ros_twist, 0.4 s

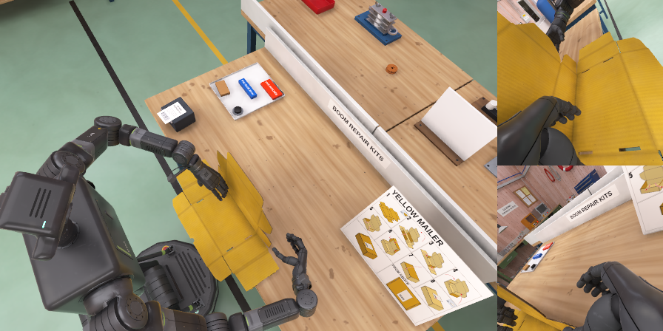R 512 -225 903, -23 93 -30, 97 19 -13, 61, tips 15 9 124, 21 85 126, 4 85 125, -13 85 122, -27 88 110. L 394 116 860, 4 -3 -100, -40 92 -4, 94, tips 15 8 124, 21 -101 126, 4 -101 125, -12 -102 122, -28 -100 105. Base. Camera 243 -389 2060, 26 39 -89, 85 -53 1

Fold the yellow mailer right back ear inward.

right_twist: {linear: {x: 0.074, y: 0.004, z: -0.090}, angular: {x: -0.10, y: -0.27, z: -0.17}}
right_gripper: {position: 0.062}
right_thumb: {thumb_x: 0.000, thumb_y: 0.000, thumb_z: 0.000}
right_index: {index_x: 0.000, index_y: 0.000, index_z: 0.000}
right_middle: {middle_x: 0.000, middle_y: 0.000, middle_z: 0.000}
right_ring: {ring_x: 0.000, ring_y: 0.000, ring_z: 0.000}
right_little: {little_x: 0.000, little_y: 0.000, little_z: 0.000}
left_twist: {linear: {x: 0.040, y: -0.140, z: -0.030}, angular: {x: 0.10, y: -0.24, z: -0.75}}
left_gripper: {position: 0.093}
left_thumb: {thumb_x: 0.000, thumb_y: 0.000, thumb_z: 0.000}
left_index: {index_x: 0.000, index_y: 0.000, index_z: 0.000}
left_middle: {middle_x: 0.000, middle_y: 0.000, middle_z: 0.000}
left_ring: {ring_x: 0.000, ring_y: 0.000, ring_z: 0.000}
left_little: {little_x: 0.000, little_y: 0.000, little_z: 0.000}
cmd_vel: {linear: {x: 0.000, y: 0.000}, angular: {z: 0.000}}
